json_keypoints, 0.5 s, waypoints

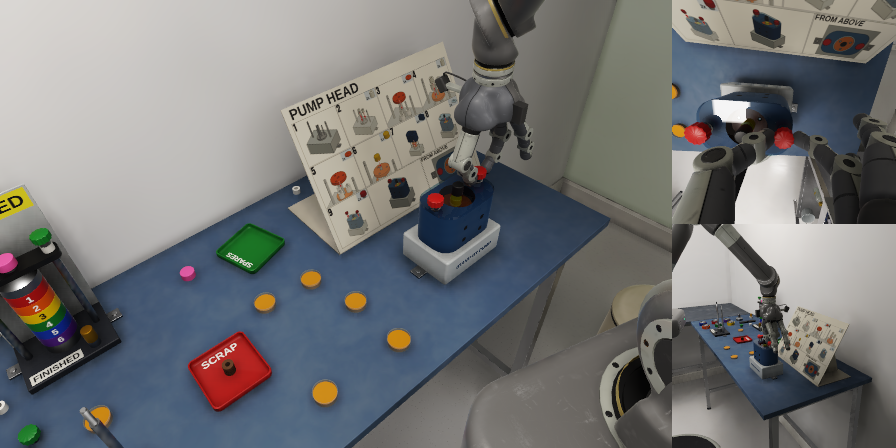R 558 -140 172, 1 -3 -100, 31 -95 3, 21, tips 0 -24 175, 30 98 175, 0 21 177, -30 99 175. Base. Camera -13 329 703, 70 -23 -68, -37 -92 -7
{"arm": {"points": [556.6, -136.3, 292.0, 551.7, -120.1, 171.5, 564.7, -159.3, 172.8], "thumb": [0.0, -23.6, 175.2], "index": [30.3, 98.0, 174.9], "middle": [0.0, 21.1, 177.1], "ring": [-30.3, 98.7, 174.8]}, "base": [0.0, 0.0, 0.000]}

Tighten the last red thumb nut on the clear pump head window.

{"arm": {"points": [561.6, -136.7, 291.7, 567.7, -130.3, 171.3, 548.8, -148.7, 172.2], "thumb": [0.0, -10.5, 170.2], "index": [30.3, 95.0, 176.5], "middle": [0.0, 2.0, 170.1], "ring": [-30.3, 95.7, 175.8]}, "base": [-0.2, 0.0, 0.000]}
